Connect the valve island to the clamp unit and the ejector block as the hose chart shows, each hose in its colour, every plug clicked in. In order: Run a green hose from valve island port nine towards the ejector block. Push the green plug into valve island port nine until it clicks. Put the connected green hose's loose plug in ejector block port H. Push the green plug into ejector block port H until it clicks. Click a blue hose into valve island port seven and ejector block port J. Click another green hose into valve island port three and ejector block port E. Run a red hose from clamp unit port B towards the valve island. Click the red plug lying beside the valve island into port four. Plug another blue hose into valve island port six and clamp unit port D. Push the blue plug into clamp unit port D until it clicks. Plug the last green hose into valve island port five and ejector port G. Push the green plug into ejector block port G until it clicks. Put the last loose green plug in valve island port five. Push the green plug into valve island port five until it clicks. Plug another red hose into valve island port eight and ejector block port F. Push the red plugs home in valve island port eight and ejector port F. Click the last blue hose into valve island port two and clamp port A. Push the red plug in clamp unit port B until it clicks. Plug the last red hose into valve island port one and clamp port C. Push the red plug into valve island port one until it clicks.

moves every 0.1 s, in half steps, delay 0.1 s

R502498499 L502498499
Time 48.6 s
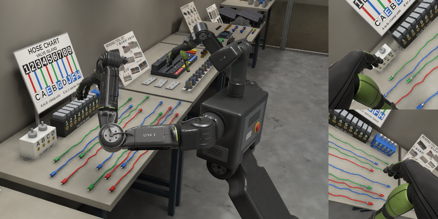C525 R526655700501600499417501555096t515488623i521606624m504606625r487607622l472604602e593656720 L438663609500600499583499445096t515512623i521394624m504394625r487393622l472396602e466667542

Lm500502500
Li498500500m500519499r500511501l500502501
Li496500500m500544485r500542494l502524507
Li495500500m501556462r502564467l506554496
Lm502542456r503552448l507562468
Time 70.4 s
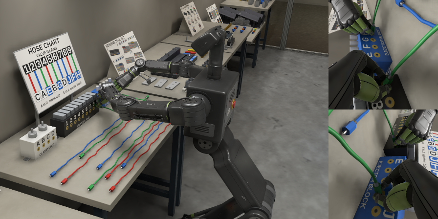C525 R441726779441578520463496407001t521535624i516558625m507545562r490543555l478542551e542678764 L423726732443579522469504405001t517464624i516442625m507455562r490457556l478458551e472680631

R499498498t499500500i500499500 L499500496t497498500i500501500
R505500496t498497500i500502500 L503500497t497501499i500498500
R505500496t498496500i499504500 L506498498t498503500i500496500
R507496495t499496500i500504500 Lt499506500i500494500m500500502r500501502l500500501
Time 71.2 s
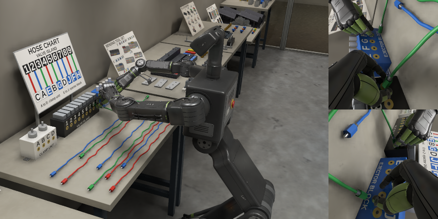C525 R444727777444581519464496407010t519529625i516564625m507544564r490542557l478542552e546678766 L427727731446581522467504406011t514472624i515434625m507457568r490460561l478461555e470681627

R525502486497498493500m500499507r500499506l501499503 L525502486m500500502r500500504l500500502
Rl501498503 Lm499500502r500500502
Rr500500502l501499503 Lr500500502l500500502
Rm500500502r500500502 Lm500500502
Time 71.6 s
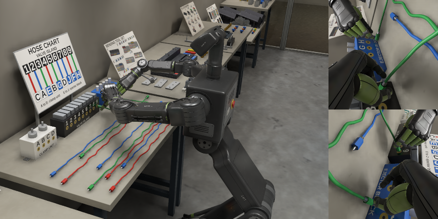C525 R447728776447583517464496407011t516529625i515565625m507543570r490541563l479539557e549678767 L430728729448583523464504407011t515472624i515434626m506457570r490459565l478461557e469681626

Rt499500500m500500502r500500502l500500502 Lm500500502l501500502
Rr500500502 Lm500500502
Rm499500502r500500502 L502496499t500496500i500505500m500500503
Rm499500502l500500501
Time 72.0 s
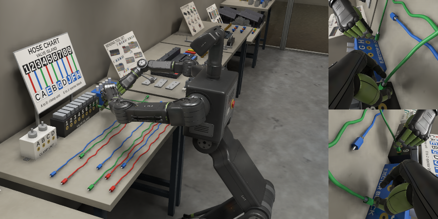C525 R447728776447583517464496407011t515528625i515565625m507543572r490541565l478539558e549678767 L430728730449583523464504407010t515471624i515435626m506457573r490459566l479461559e469681626

R501496497 Lt500496500i500506500
Lt500497500i501506500
Lt500497500i501506500
Lt500497500i501506500
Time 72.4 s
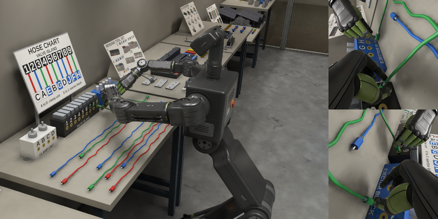C525 R447728776447583517464496407011t515528625i515565625m506543574r490541566l478539559e549678767 L430728730449583523464504407001t515466624i516442626m506457574r490459566l479461559e469681626

Lt500496500i501506500
Lt501500500
Lt501491497i502510496m500500499r500500499
Lt502479493i504522491m500500497r500500497l500500498
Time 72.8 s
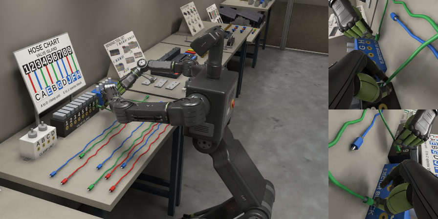C525 R447728776447583517464496407011t515528625i515565625m506543574r490541566l478539559e549678767 L430727730449583523464504407000t515466624i517446626m506457574r490459565l479461559e469681626

Lt503471488i505528485l501500497
Lm500500497r500500497
L499496496t503472488i506529485m500500497r500500497l501499497
L493494494m500500497
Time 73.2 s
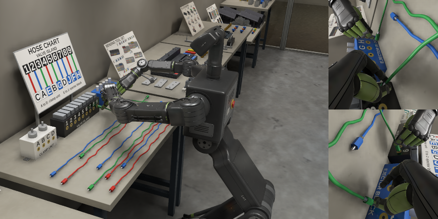C525 R447728776447583517464496407011t515528625i515565625m506543574r490541566l478539559e548678767 L430728730449583523464504407000t515464624i517447626m506457570r490459562l479461556e469681626

L487492494500500500500t503471487i506530484m500500497r500500497l500500498
L481492495m500500497l500500498
L479492495m500500497r500499497l500500498e501488515
L475492497m500500497l500499498e502486512
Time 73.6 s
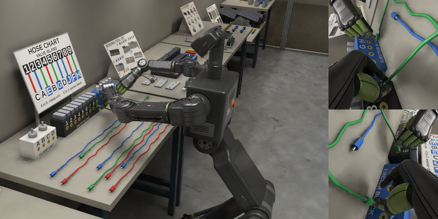C525 R448728776446583517464496407011t515528625i515565625m506543574r490541566l478539559e548678767 L429727729450583523464504407000t516464624i517447626m506457566r490459559l479460553e469681627

L476492499e503488514
L475496497m500499498r500499498l500499499e504490509
L481500495
L479500491
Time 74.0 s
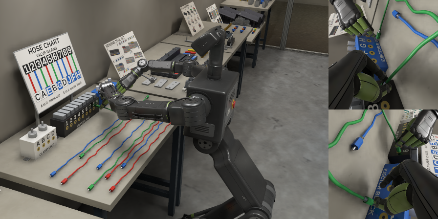C525 R447728776446583517464496407011t515528625i515565625m506543574r490541566l478539559e548678767 L428727730450583523464504407000t516463624i517447626m506456564r490458557l478459552e470679628

L483500489m500499499r499499499l500499499
L493498492
L502498493
L509498495
